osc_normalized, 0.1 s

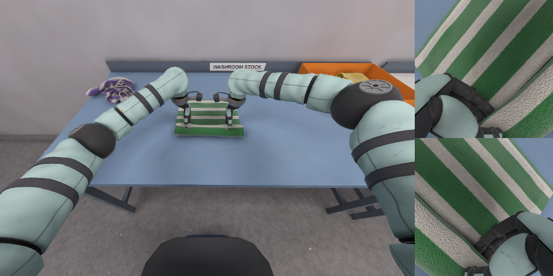R 599 -94 833, -51 2 -86, 86 -3 -51, 20, tips 13 22 105, 18 55 106, 3 55 106. L 607 89 833, -51 1 -86, -86 3 51, 18, tips 12 -24 105, 18 -54 106, 3 -55 106. Base. Head 0 40. Camera 192 0 1278, 60 0 -80, 0 -100 0

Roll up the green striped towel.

[0.003, -0.003, 0.009, -0.001, -0.049, 0.002, -0.28, 0.001, -0.007, 0.000, 0.000, 0.009, 0.000, 0.000, 0.012, -0.002, 0.005, -0.001, 0.008, 0.001, -0.058, 0.000, -0.27, 0.000, 0.012, 0.001, 0.000, -0.010, 0.001, 0.000, -0.015, -0.001, 0.000, 0.000, 0.000, 0.000, 0.000]
